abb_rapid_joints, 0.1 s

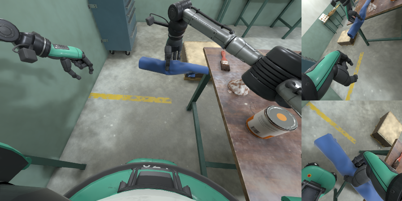R joints 80 14 -70 61 68 -96 44, 552 -47 153, -57 1 -82, 82 -2 -57, 25, tips 20 19 125, 20 62 127, 3 56 127, -12 54 122, -28 52 110. L joints 30 84 -25 114 99 -58 -23, 444 304 193, -1 0 -100, -70 72 0, 20, tips 15 -22 124, 16 -72 125, 6 -43 74, -10 -41 66, -21 -39 60. Torso joints 284. Base. Head 4 52. Camera 110 5 526, 55 4 -83, 6 -100 -1
T_ROB_R: MoveAbsJ [80.4,13.9,-69.7,60.7,67.8,-95.7,44.1], vmax, fine, tool0;
T_ROB_R: g_MoveTo 25.1;
T_ROB_R: Set_thumb [20.4,19.0,124.6];
T_ROB_R: Set_index [20.2,61.8,126.8];
T_ROB_R: Set_middle [3.3,56.4,126.6];
T_ROB_R: Set_ring [-12.5,54.5,121.7];
T_ROB_R: Set_little [-28.3,51.9,109.8];
T_ROB_L: MoveAbsJ [30.1,83.8,-25.0,114.0,99.0,-58.3,-22.9], vmax, fine, tool0;
T_ROB_L: g_MoveTo 20.5;
T_ROB_L: Set_thumb [14.6,-22.1,123.8];
T_ROB_L: Set_index [15.6,-71.7,125.2];
T_ROB_L: Set_middle [6.0,-43.5,74.1];
T_ROB_L: Set_ring [-9.9,-40.6,66.0];
T_ROB_L: Set_little [-21.4,-39.1,59.7];
Set_torso [284.2];
Set_base [0.0,0.0,0.0];
Set_head [3.6,51.8];

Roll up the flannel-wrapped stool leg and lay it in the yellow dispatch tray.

T_ROB_R: MoveAbsJ [80.5,13.9,-69.7,60.5,67.8,-95.7,44.0], vmax, fine, tool0;
T_ROB_R: g_MoveTo 10.4;
T_ROB_R: Set_thumb [18.3,53.8,114.2];
T_ROB_R: Set_index [19.8,39.7,118.7];
T_ROB_R: Set_middle [4.5,45.0,121.5];
T_ROB_R: Set_ring [-11.9,50.6,120.2];
T_ROB_R: Set_little [-27.9,50.8,109.3];
T_ROB_L: MoveAbsJ [30.1,83.7,-25.1,114.0,99.0,-58.3,-22.9], vmax, fine, tool0;
T_ROB_L: g_MoveTo 20.4;
T_ROB_L: Set_thumb [14.6,-22.2,123.9];
T_ROB_L: Set_index [15.2,-71.2,125.1];
T_ROB_L: Set_middle [5.9,-43.6,74.1];
T_ROB_L: Set_ring [-9.9,-40.7,66.2];
T_ROB_L: Set_little [-20.7,-39.4,58.9];
Set_base [0.9,0.0,0.0];
